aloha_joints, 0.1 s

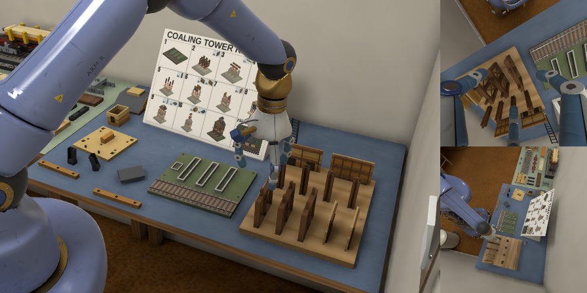R joints 26 44 0 87 1 49 -60, 531 -235 145, -1 1 -100, 84 55 0, 91, tips 0 -58 147, 45 25 147, -45 26 147. Torso joints 572. Base. Camera -232 -472 733, 76 34 -56, 42 -91 1
[0.460, 0.773, -0.008, 1.516, 0.013, 0.863, -1.053, 0.64, 0.000, -0.058, 0.147, 0.045, 0.025, 0.147, -0.045, 0.026, 0.147, 0.572, 0.000, 0.000, 0.000]

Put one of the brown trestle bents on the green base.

[0.454, 0.798, -0.014, 1.493, 0.024, 0.853, -1.022, 0.51, 0.000, -0.050, 0.147, 0.035, 0.019, 0.147, -0.035, 0.020, 0.147, 0.572, 0.000, 0.000, 0.000]
